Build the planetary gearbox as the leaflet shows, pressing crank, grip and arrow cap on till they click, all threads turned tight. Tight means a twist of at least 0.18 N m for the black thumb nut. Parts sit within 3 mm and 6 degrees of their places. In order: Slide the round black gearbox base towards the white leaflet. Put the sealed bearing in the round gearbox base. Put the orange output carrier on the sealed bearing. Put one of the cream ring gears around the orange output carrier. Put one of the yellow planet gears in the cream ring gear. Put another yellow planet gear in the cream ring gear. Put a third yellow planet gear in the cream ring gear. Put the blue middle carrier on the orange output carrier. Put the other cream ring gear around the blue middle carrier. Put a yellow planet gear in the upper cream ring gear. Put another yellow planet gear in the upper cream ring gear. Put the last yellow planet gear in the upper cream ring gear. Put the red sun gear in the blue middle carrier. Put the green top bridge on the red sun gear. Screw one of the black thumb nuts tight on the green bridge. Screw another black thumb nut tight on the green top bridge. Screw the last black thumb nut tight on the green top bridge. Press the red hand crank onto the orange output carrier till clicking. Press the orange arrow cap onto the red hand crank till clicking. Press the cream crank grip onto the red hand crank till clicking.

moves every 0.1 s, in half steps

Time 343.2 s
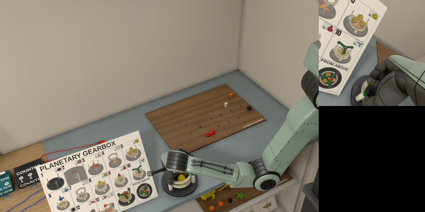C540 R487787489500600501488499599034t520530649i531582650m508583650r487548579e575762465

hold
R502498501498486499500r500500501
R503498502498470499500
R502498504500460500500
R502500501500452500500
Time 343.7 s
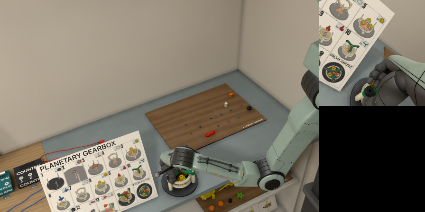C540 R487787490501600501465500594034t520530649i531582650m508582650r487548580e579764466

R500500500500446500500
R500500500499440502500
R501500498499436502500
R502500501499434502500
R502500501499432502500
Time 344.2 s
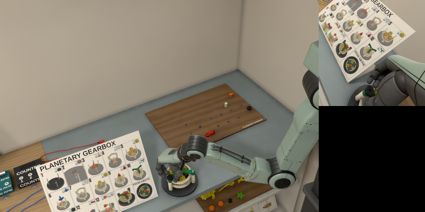C540 R487787490500600501418500557034t520530649i531582650m508582650r487548580e591767470

R502500501499432502500
R500500500499434502500
R500500500499438502500
R500500503500444500500
R500498503500450500500
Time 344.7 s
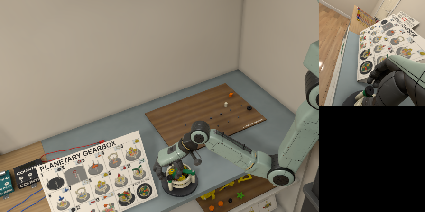C540 R487787490500600501400500501034t520530649i531582650m508582650r487548580e593767473

R500500500500458500500
R500500500498466499500
R500500500497480500500
R502500501
hold
